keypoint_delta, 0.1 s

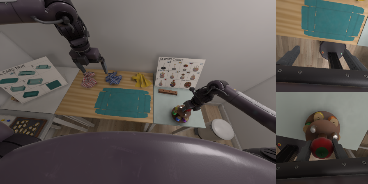R 367 657 251, -1 100 0, 98 1 20, 50. L -229 357 350, 0 100 0, 100 0 -5, 110. Base. Camera 821, 0 85 52, 100 0 0

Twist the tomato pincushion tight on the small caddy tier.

R499501499513500532492499472 L500500501500500499500501499 B500500500
